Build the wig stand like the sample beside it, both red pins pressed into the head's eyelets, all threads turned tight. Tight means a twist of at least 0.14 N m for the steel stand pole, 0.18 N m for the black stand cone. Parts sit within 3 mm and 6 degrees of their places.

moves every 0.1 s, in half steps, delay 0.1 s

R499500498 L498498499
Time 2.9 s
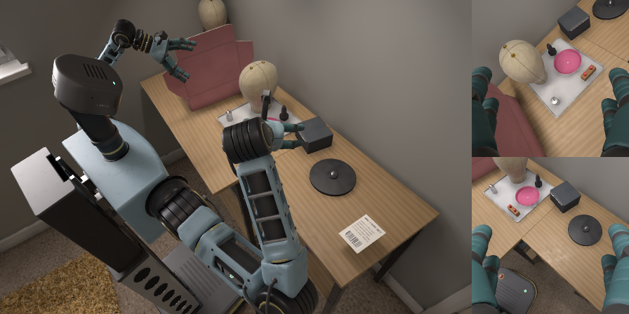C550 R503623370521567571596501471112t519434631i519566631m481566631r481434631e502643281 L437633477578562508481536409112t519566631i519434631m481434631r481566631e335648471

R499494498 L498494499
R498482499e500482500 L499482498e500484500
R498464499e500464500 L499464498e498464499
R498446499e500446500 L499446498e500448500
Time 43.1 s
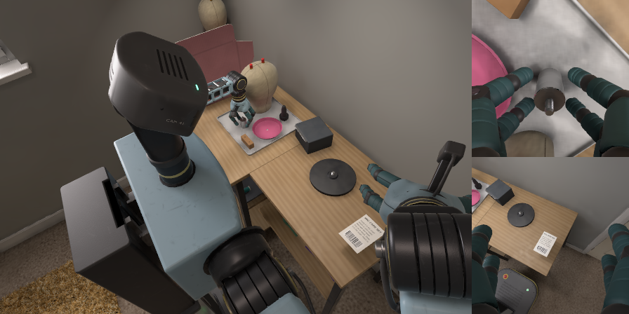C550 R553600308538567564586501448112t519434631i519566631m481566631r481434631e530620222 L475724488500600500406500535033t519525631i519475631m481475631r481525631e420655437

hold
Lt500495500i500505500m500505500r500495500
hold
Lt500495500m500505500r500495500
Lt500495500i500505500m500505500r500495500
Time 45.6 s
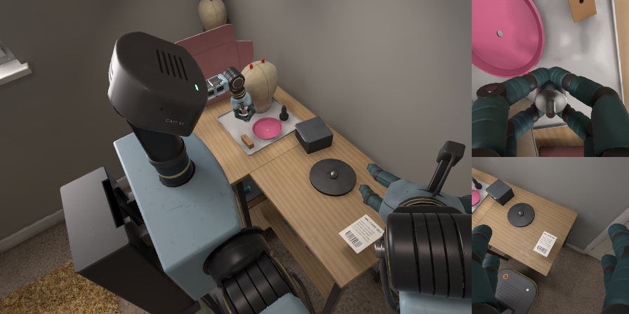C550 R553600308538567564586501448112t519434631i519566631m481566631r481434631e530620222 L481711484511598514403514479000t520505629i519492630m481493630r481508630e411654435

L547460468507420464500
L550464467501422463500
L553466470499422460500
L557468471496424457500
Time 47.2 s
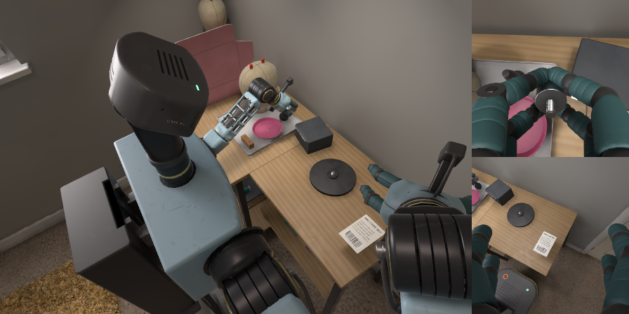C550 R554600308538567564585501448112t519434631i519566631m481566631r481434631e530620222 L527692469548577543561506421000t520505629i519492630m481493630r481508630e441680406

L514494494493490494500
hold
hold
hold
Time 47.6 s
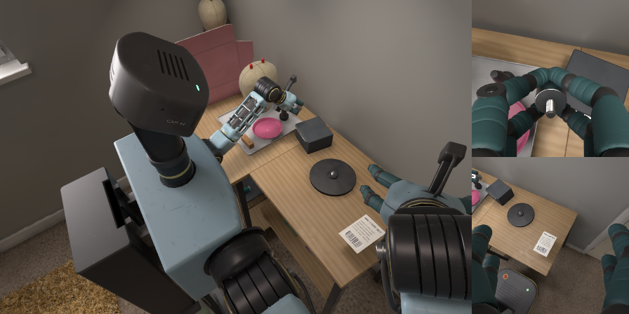C550 R553600308538567564586501448112t519434631i519566631m481566631r481434631e530621222 L531691468548577542566500425000t520505629i519492630m481493630r481508630e447680404

hold
hold
L495498503
hold
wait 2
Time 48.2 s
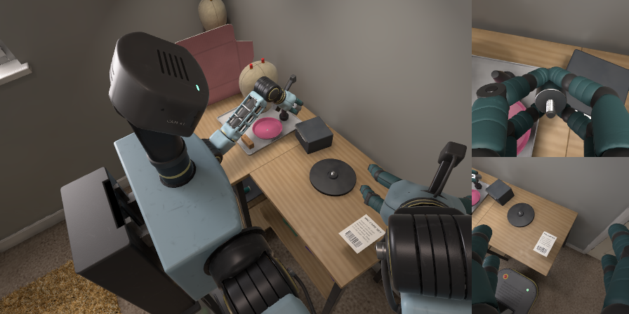C550 R553600308538567564586501448112t519434631i519566631m481566631r481434631e530621222 L530691468548577542566500425000t520505629i519492630m481493630r481508630e447680404

hold
B500501496
B499504483
B498509466
B498513449
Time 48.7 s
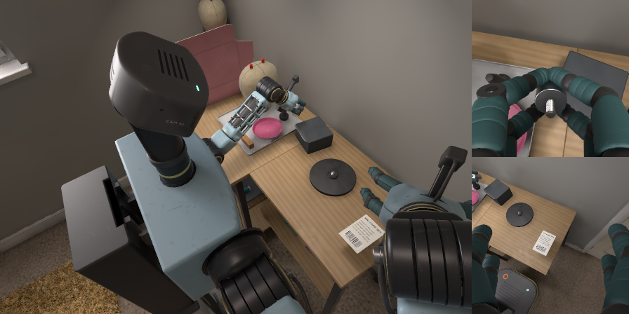C550 R553601305540567562584501446112t519434631i519566631m481566631r481434631e528621221 L534691466549577541564500423000t520505629i519492630m481493630r481508630e448680405

B498516438
B498518433
B497518434
B498515440
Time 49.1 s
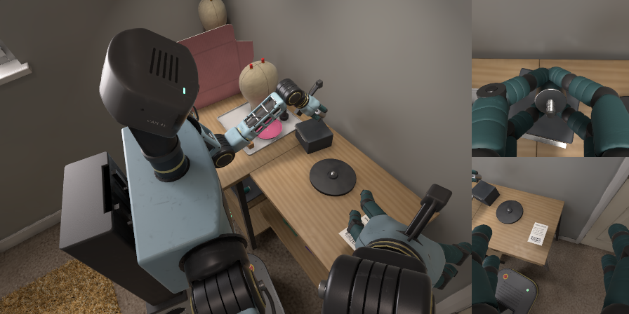C550 R544600292550567554573501432112t519434631i519566631m481566631r481434631e506621214 L554691454556577532549500413000t520505629i519492630m481493630r481508630e458680409

B498512451
L498498499 B499508467
hold
hold
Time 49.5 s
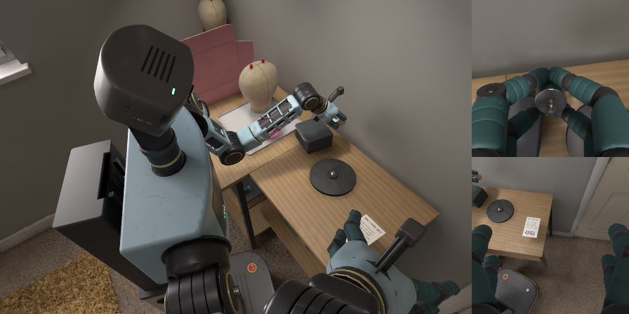C550 R536600284557567548564501423112t519434631i519566631m481566631r481434631e487621211 L567691443559577524538500407000t520505629i519492630m481493630r481508630e467680410

hold
hold
hold
hold
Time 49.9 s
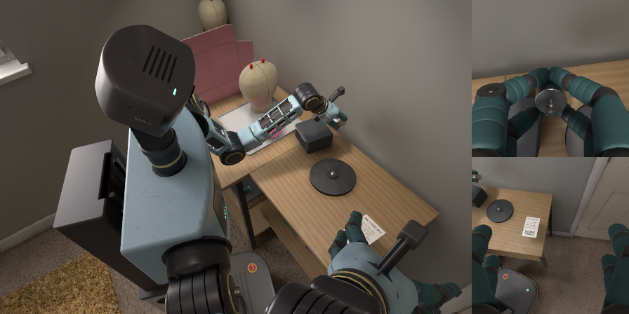C550 R537601284557567548564501423112t519434631i519566631m481566631r481434631e487621211 L567691443559577525538500408000t520505629i519492630m481493630r481508630e467680410

hold
hold
L497504491495498503500
L494508479490494505500
L489516466483488514500
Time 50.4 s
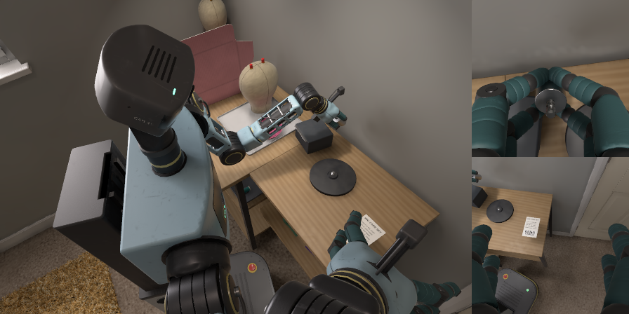C550 R537600284557567548564501423112t519434631i519566631m481566631r481434631e487621211 L567691443559577524538500408000t520505629i519492630m481493630r481508630e467680410

L488522457478484518500
L488526448472480523500
L488528444472476525500
L486530442473474527500
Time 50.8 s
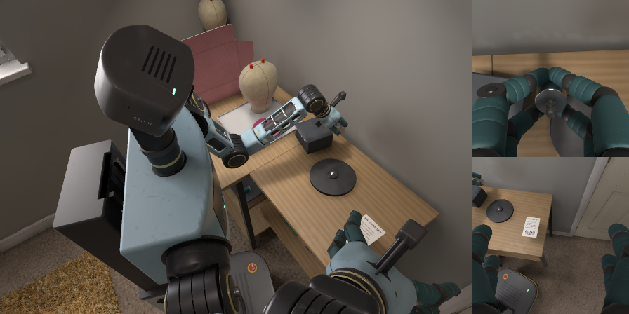C550 R537600284557567548564501423112t519434631i519566631m481566631r481434631e487620211 L565695436550585519546493412000t520505629i519492630m481493630r481508630e471680406

L486530442474474530500
L486530442474474530500
L486530442476472530500
L486530442480470532500
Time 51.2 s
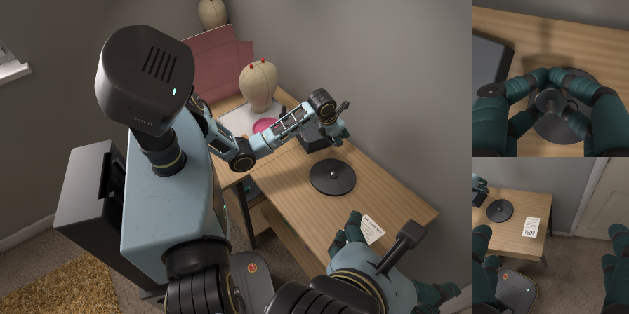C550 R537600284557567548564501423112t519434631i519566631m481566631r481434631e487620211 L563701426532594511561488421000t520505629i519492630m481493630r481508630e477678400

L486530442482470532500
L486530443484472531500
L486526448487474529500
L489522455491478524500
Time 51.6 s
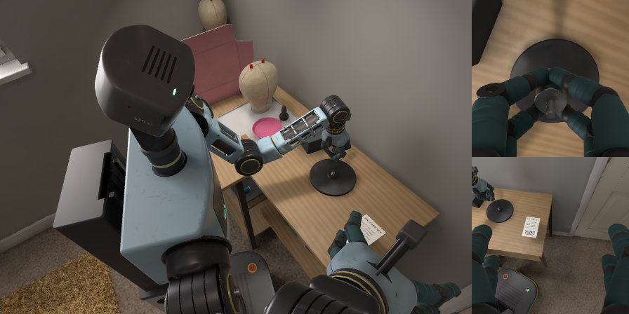C550 R537600284557567548564501423112t519434631i519566631m481566631r481434631e487621211 L561707415513599504575493435000t520505629i519492630m481493630r481508630e483675394

L491518466495484517500
L494510479497490510500
hold
hold
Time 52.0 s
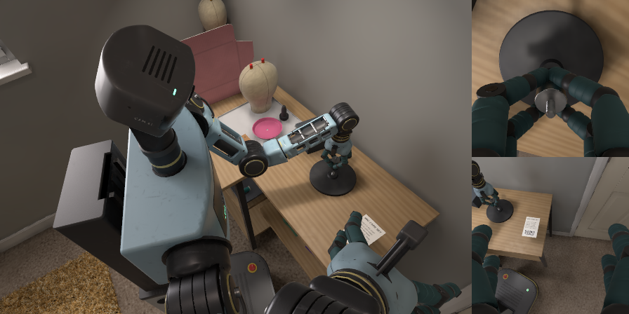C550 R537600284557567548564501423112t519434631i519566631m481566631r481434631e487621211 L559710409501600501582500443000t520505629i519492630m481493630r481508630e486673391

hold
L496506499
L495516496
L495522494
L497522497
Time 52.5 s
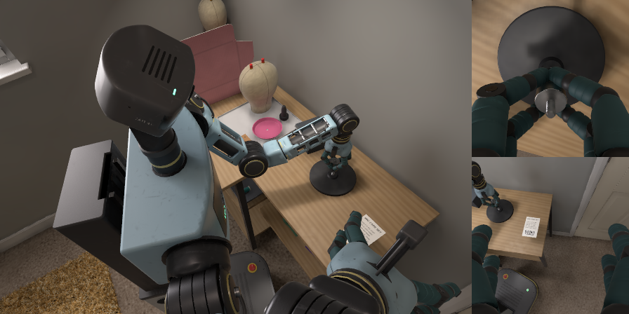C550 R537600284557567548564501423112t519434631i519566631m481566631r481434631e487621211 L559711408500600500583500444000t520505629i519492630m481493630r481508630e486673391

L498514499
hold
hold
hold
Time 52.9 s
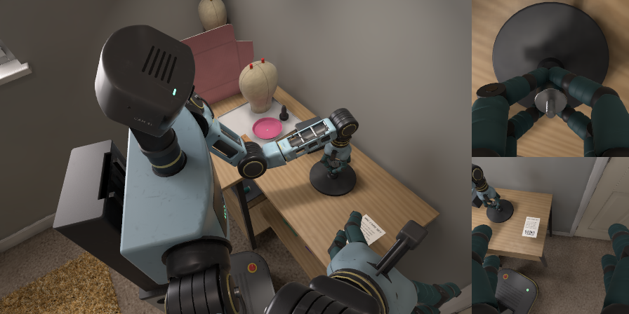C550 R537600284557567548564501423112t519434631i519566631m481566631r481434631e487621211 L559714407500600500583500444000t520505629i519492630m481493630r481508630e485673390

L498500501
L498502501
L498506501
L498508501
L498508501
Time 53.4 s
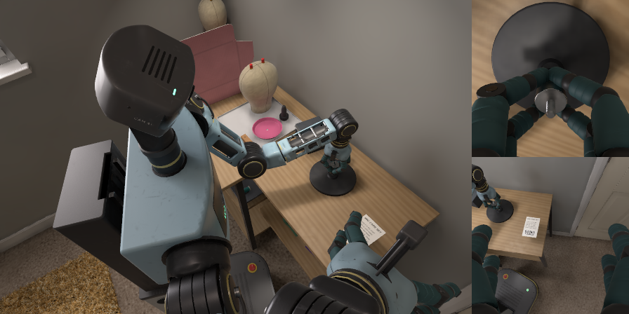C550 R537600284557567548564501423112t519434631i519566631m481566631r481434631e487621211 L559715407500600500583500444000t520505629i519492630m481493630r481508630e485674390

L498506501
L498506501
L498506501
L498510501
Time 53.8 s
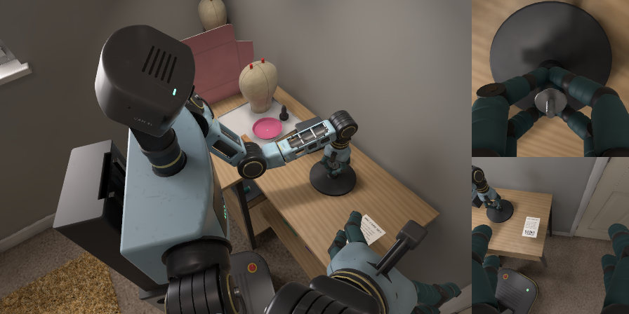C550 R537600284557567548564501423112t519434631i519566631m481566631r481434631e487621211 L559717407500600500583500444000t520505629i519492630m481493630r481508630e485674390

L498510501
L498512501
hold
hold
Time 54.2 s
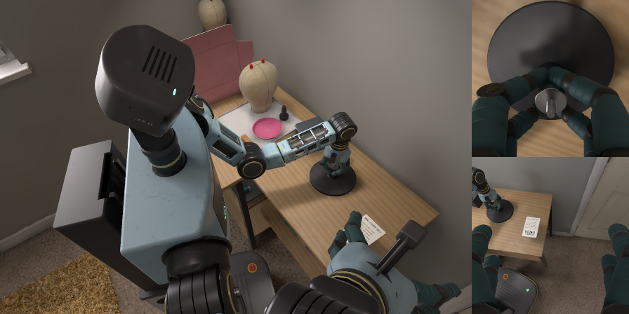C550 R537600284557567548564501423112t519434631i519566631m481566631r481434631e487621211 L559718408500600500583500444000t520505629i519492630m481493630r481508630e485674390

L498498501
hold
hold
hold
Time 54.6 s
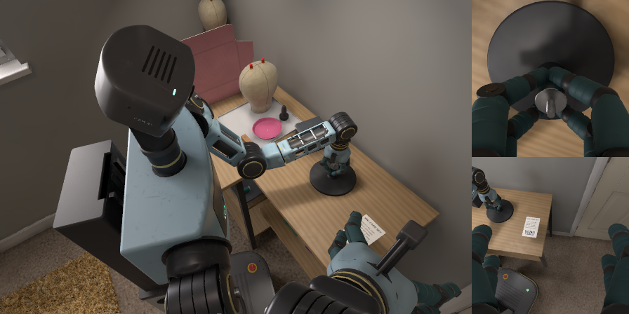C550 R537601284557567548564501423112t519434631i519566631m481566631r481434631e487621211 L559718408500600500583500444000t520505629i519492630m481493630r481508630e485674390

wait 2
L498498501500512500500t499492497i500515493m500514493r500485493
L498498501500526500500t499494497i500512494m500512494r500487494
L498500501500552500500t499495498i500510495m500510495r500489495
L498500501500576500500t499496498i500509496m500509496r500490496
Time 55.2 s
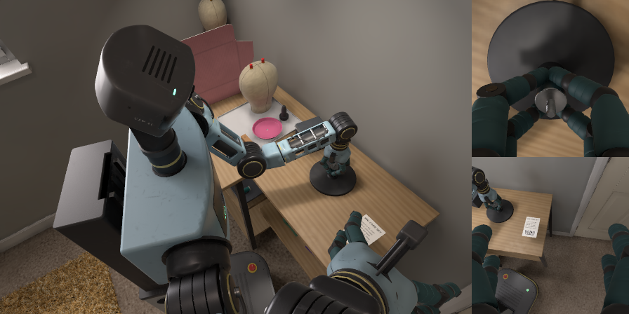C550 R537600284557567548564501423112t519434631i519566631m481566631r481434631e487621211 L559718408500600500577500437000t520505629i519492630m481493630r481508630e485674391

L498500501500602500500t499496499i500508497m500508497r500491497
L498500501500620500500t499497499m500507497r500492497
L496500501498632499500i500508497
L496500501498638499500
